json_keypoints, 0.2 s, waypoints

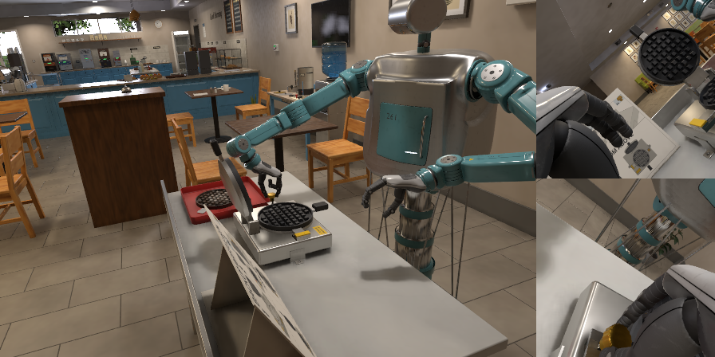R 472 -289 117, 0 0 -100, -85 53 0, 13, tips 17 27 125, 16 65 126, 7 45 63. L 409 134 189, 50 -29 -82, -71 41 -57, 58, tips 15 -10 124, 21 -83 125, 4 -83 126. Base. Camera 1175 740 652, -52 -78 -35, -81 58 -6
{"right": {"points": [472.3, -289.1, 237.0, 486.3, -297.7, 117.0, 458.4, -280.1, 117.0], "thumb": [16.5, 26.8, 124.5], "index": [16.0, 65.0, 125.6], "middle": [6.7, 44.5, 62.6]}, "left": {"points": [349.0, 168.5, 286.7, 381.2, 149.8, 166.2, 436.0, 117.7, 210.8], "thumb": [15.4, -10.4, 124.0], "index": [21.0, -83.3, 125.5], "middle": [4.0, -82.8, 125.7]}, "base": [0.0, 0.0, 0.000]}

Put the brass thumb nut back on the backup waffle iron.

{"right": {"points": [473.3, -288.0, 235.0, 481.8, -293.3, 115.0, 464.9, -282.6, 115.0], "thumb": [17.8, 42.9, 120.5], "index": [17.2, 49.3, 119.9], "middle": [6.8, 44.6, 62.5]}, "left": {"points": [349.6, 168.3, 286.7, 381.8, 149.6, 166.2, 436.5, 117.6, 210.8], "thumb": [15.4, -9.9, 124.0], "middle": [4.0, -83.5, 125.6]}, "base": [0.0, 0.2, 0.000]}
